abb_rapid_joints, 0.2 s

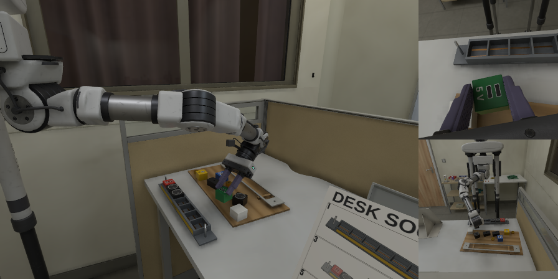R joints 31 89 -118 63 117 -112 16, 705 -67 92, -74 -16 -65, -21 98 0, 41. Torso joints 673. Base. Camera 326 -648 480, 46 84 -29, 87 -49 -1
MoveAbsJ [31.1,89.5,-118.2,62.6,116.7,-112.5,16.4], vmax, fine, tool0;
g_MoveTo 40.9;
Set_torso [673.1];
Set_base [0.0,0.0,0.0];

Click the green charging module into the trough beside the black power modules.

MoveAbsJ [34.5,89.2,-116.7,65.2,122.0,-110.4,25.7], vmax, fine, tool0;
g_MoveTo 31.0;
